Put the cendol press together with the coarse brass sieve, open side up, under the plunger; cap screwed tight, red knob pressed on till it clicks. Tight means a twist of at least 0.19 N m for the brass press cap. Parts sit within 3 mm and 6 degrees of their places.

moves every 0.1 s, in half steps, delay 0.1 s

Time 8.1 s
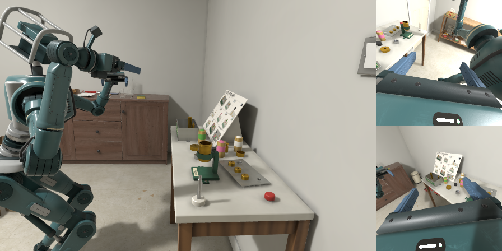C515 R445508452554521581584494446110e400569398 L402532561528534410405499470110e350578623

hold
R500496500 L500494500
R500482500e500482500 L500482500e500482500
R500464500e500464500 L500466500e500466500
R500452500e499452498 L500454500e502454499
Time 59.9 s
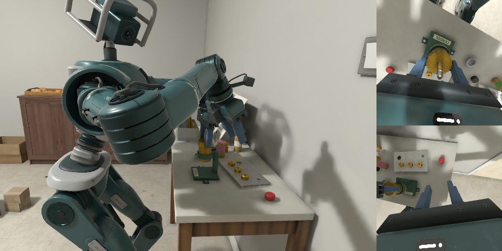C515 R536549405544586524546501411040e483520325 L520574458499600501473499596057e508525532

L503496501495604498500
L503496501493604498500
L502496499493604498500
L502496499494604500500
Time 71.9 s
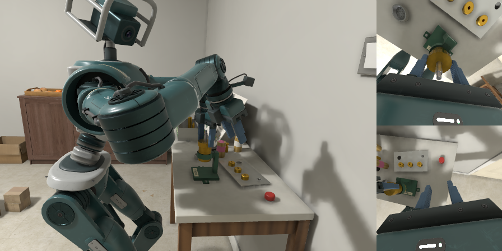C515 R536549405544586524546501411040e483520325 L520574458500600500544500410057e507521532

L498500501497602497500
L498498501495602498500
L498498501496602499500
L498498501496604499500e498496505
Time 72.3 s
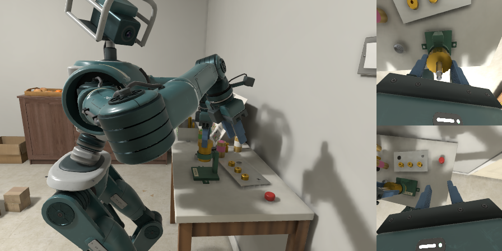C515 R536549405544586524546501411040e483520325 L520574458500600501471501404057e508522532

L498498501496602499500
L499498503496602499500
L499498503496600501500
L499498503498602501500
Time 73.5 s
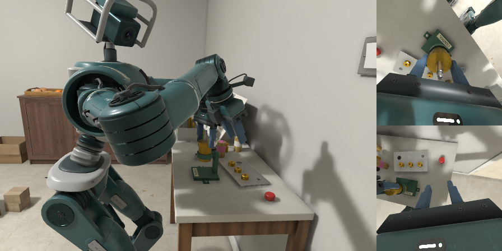C515 R536549405544586524546501411040e483521325 L520574458499600501448499585057e508524532

L503498501495602498500
L503498501493596498500
L503496501493562498500
hold
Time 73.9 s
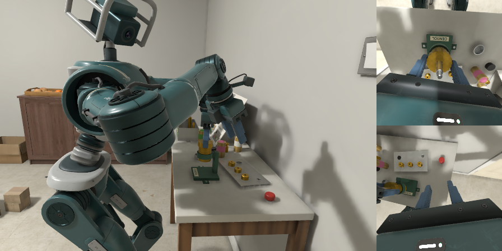C515 R535549405544586524546501411040e483521325 L520574458500600501516499599058e508524532

L499498503
hold
L499498503498506501511
hold
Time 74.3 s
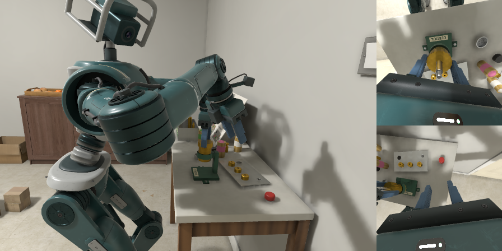C515 R535549405544586524546501411040e483521325 L520574458500600500527500596057e507525532

hold
L499500498500500500500
hold
hold
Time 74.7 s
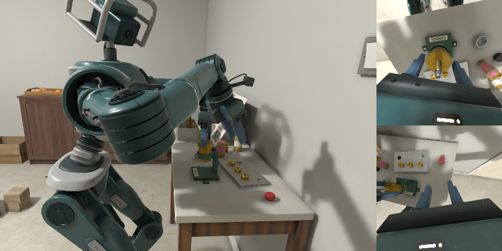C515 R535549405544586524546501411040e483521325 L520574458500600500529500596068e507525533

hold
R513514506500502500508 L500486500
R528532511500506500500 L500470500
R545552518499510498500 L503450501
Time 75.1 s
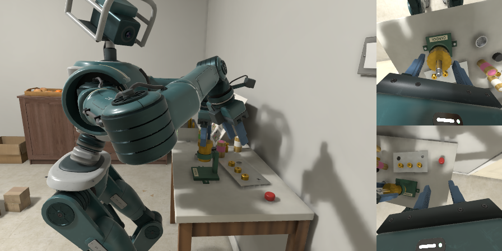C515 R537552406544586523545501411048e483521326 L520572458500600500528500596068e507524532

R559568523499512498500 L501436504
R566576525499514498500 L503430514499492496500
R571578525501514497500 L506432528497480492500
R569578526501512496500e544524539 L510448552495462487500
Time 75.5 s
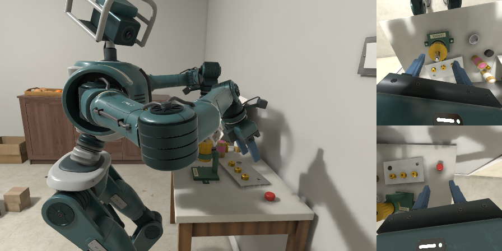C515 R550566411547586519537500407048e493526332 L520558460502600499524501597068e507518533

R565580525501512496500 L514464574492446484500
R554582521501512497500 L514480586487436481500
R539582514499508498500 L515494588484434480500
R522564507499504498500 L518498589481434482500
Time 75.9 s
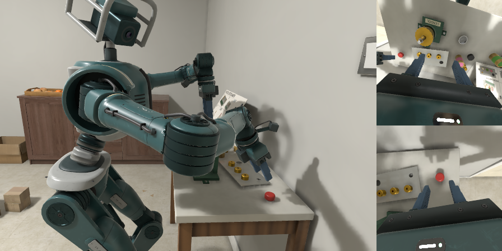C515 R562581416550585516529501404048e501532340 L523551474514599495489506599068e499514548

R508540504 L518500589479436482500e423514587
R500518500 L516502592474434482500e410516586
R500504500 L516508590473436484500
L516524586471440485500
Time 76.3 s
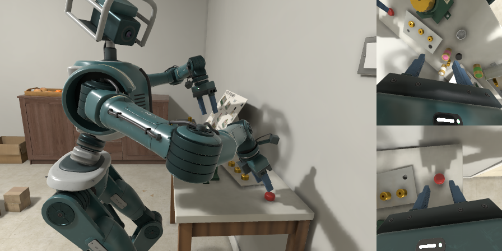C515 R565591417551585515528500404048e503537343 L526551496535593489442530576068e481517568

L515540577472446487500
L511540560478460491500
L505530537485476495500
L502518516
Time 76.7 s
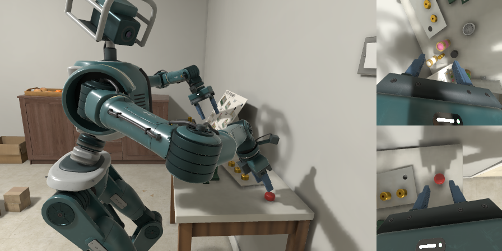C515 R565591417551585515528500404048e503537343 L529558511546588487425547546068e462524579

L502506506499498498500
L502500499
hold
hold
hold
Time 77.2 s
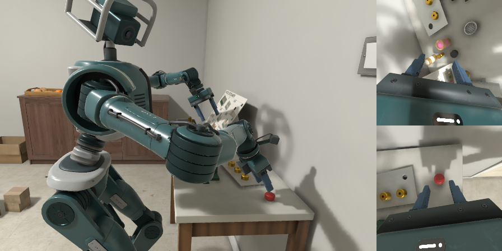C515 R565591417551585515528500404048e503537343 L529560513548586487423549541068e458525580

R502508499
R504516501
R512528504
R519534506
R521538505
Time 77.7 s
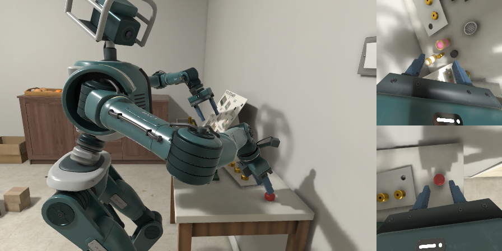C515 R567595418551585515528500404048e503539344 L529560513548586487423549541068e459525580

R521538505
R517528505
R510518503
R506508500
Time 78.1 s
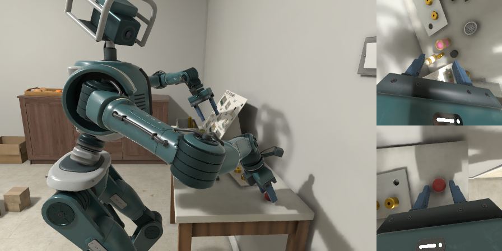C515 R571602419550585515528500404048e505542347 L529560513548586487423549541068e459525580

hold
hold
hold
R500500500500500500475
hold
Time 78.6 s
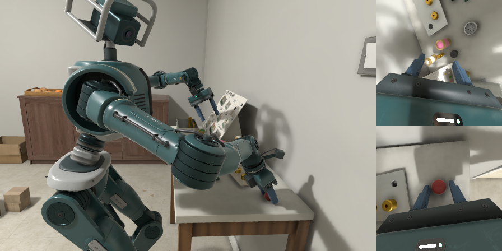C515 R572603419551585515528500404048e505543348 L529560513548586487423549541068e459525580

hold
hold
hold
hold
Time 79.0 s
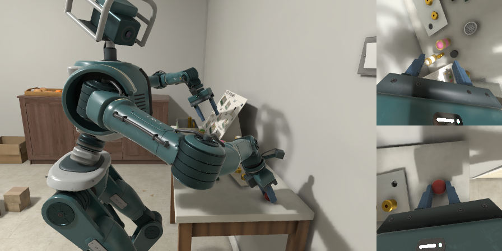C515 R572603419551585515528500404032e505543348 L529560513548586487423549541068e459525580

R500490500
R498476501
R492454507500496500500
R476432515499490503500e500464489
R458418526499482503500e500456487
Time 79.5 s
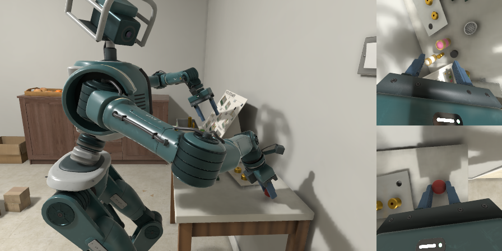C515 R571598420550585515529500404032e505541347 L529560513548586487423549541068e459525580

R443420536499474503500
R433426539498470505500
R430428542498468505500
R429428545499468504500
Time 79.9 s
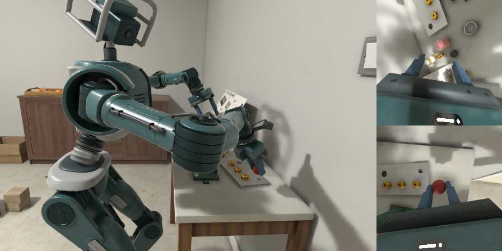C515 R559581426545586523545500411032e505532345 L529560513548586487423549541068e459525580

R429428545501468502500
R428428543501468502500
R428428543501468502500
R427428546503466501500e508464510
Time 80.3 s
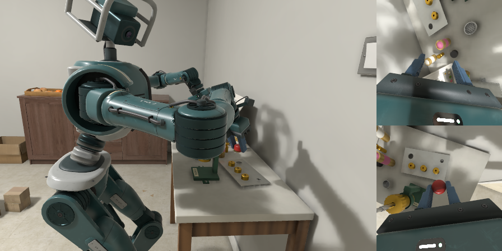C515 R543565435538587532565500424032e505526345 L529560513548586487423549541068e459525580

R425432546504466499500e507460514
R422448548504466499500e511472519
R418474549504464499500
R430496542504468499500
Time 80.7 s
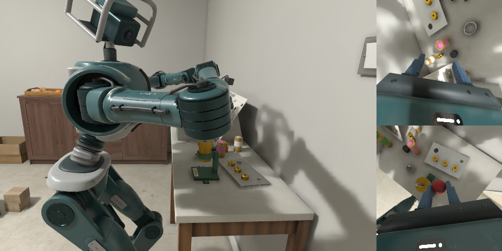C515 R526552445529586542582500443032e507519348 L529560513548587487423549541068e459525580

R451518529504478499500
R472520517504488499500
R489510506
hold
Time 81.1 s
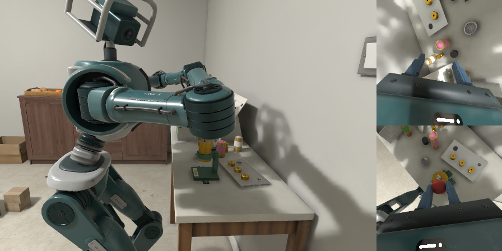C515 R514553451522585548591500459032e510520351 L529560513548586487423549541068e459525580

hold
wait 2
R505502507
R509502514
R513504523
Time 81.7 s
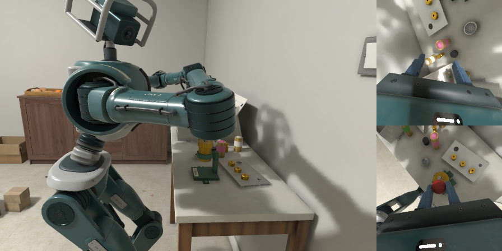C515 R515554452522585549591500459032e510520352 L529560513548586487423549541068e459525580

R515504529
R513504523
R509506514
R504512505
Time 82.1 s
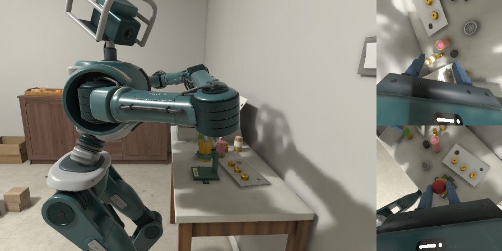C515 R517554458522585549591500459032e513521357 L529560513548586487423549541068e459525580

R501518502
R500520500
R500520500
R500516500
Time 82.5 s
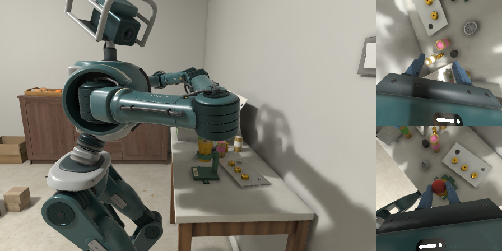C515 R518558458522585549591500459032e513523357 L529560513548586487423549541068e459525580

R500510500
R500506500
R499504498498498501500
hold
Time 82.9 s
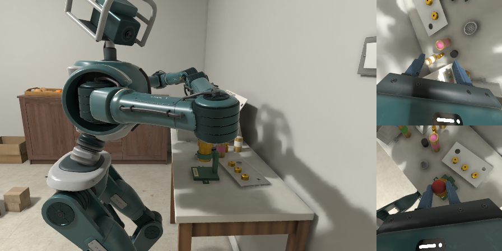C515 R518560458522584549591500459032e513524357 L529560513548586487423549541068e459525580

R500504500
hold
R500508500
R500512500
R499522498
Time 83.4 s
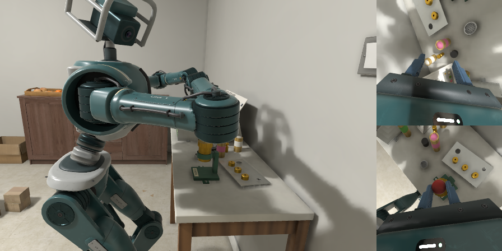C515 R518560458522584549591500460032e513524357 L529560513548586487423549541068e459525580

R499530498
R499534498
R499536498
R500532500
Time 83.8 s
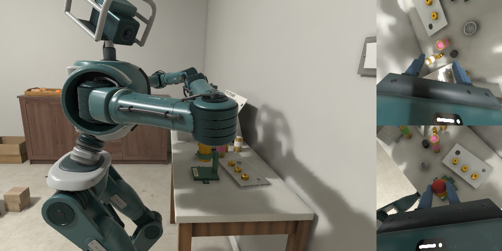C515 R518560458523583551591499460032e513525356 L529560512549586487424549541068e458525580

R499526498
R499512498e505494509
R499496498e503482508
R500476500
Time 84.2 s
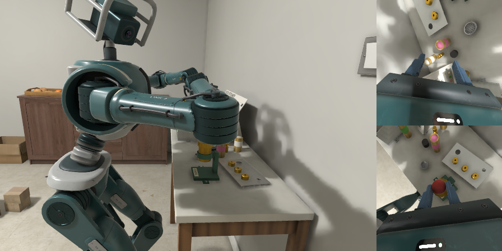C515 R518560458522584550592499460032e513524356 L529560513548586487423549541068e458525580

R498458501
R500462500
R500476500
hold
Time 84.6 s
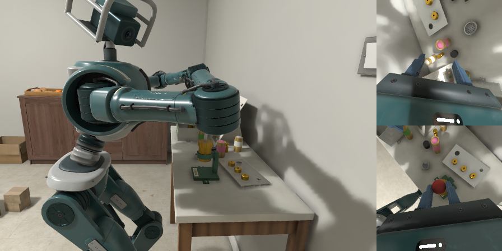C515 R518554458521585548591500459032e513520358 L529560513549586487423549541068e459525580

R500494500
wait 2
R500500500
R500510500
R500524500
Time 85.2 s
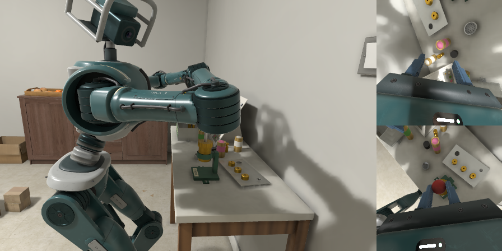C515 R518553458521585548591500460032e513519358 L529560513548586487423549541068e459525580

R500534500
R500530500
R499522498
hold
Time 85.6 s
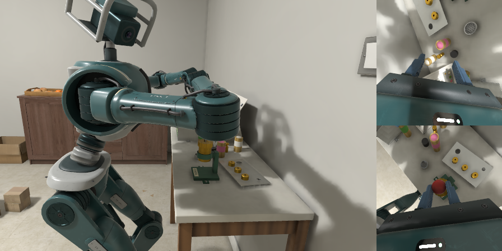C515 R518559458521585548591500460032e513523357 L529560513548586487423549541068e459525580

R498504501500500500514
hold
R500500500
hold
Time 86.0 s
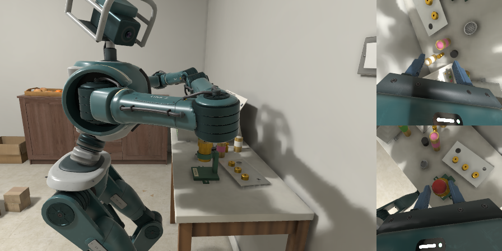C515 R518560458521585548591500460044e513523357 L529560513548586487423549541068e459525580

hold
R500490500
R500478500
R502466495500502500500
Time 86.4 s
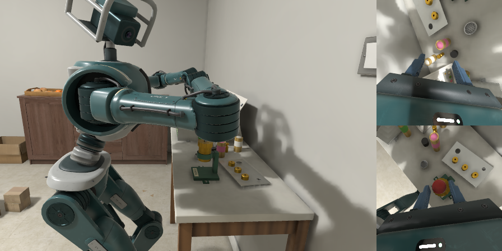C515 R518559458521585548591500460046e513523357 L529560513548586487423549541068e459525580

R509458484499502498514
R521464463494504496500
R528474443491506493500
R537486425490508491500
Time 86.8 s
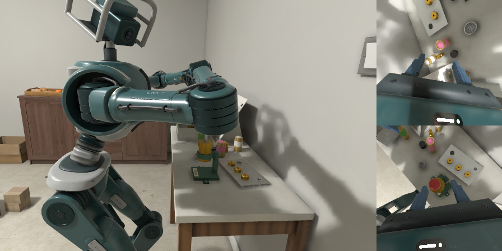C515 R521551452525586545590497457060e512519355 L529560513548586487423549541068e459525580

R544494416488508490500e460494442
R542500417488508490500e457492447
R538500424488508491500e462500454
R527500446492506495500e475506471
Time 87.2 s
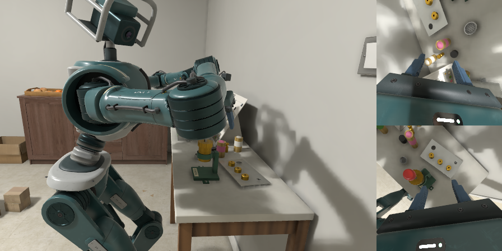C515 R529550437533587538587487453060e503517343 L529560513548586487423549541068e459525580

R517500466494504496500e483500483
R507500485
R503500497
hold
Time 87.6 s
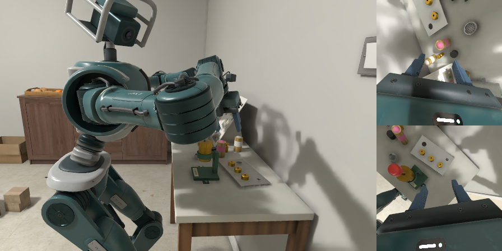C515 R533549428537587533585482451060e499518338 L529560513548586487423549541068e459525580

hold
hold
hold
hold
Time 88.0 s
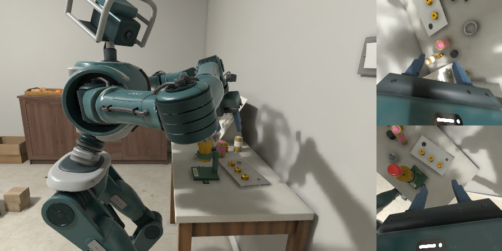C515 R533550429537587533585482451060e499518338 L529560513548586487423549541068e459525580

hold
hold
hold
hold
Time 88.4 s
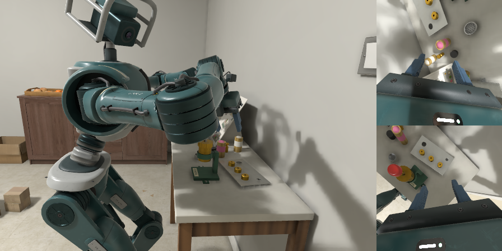C515 R533550429537587533585482451060e499518338 L529560513548586487423549541068e459525580

done
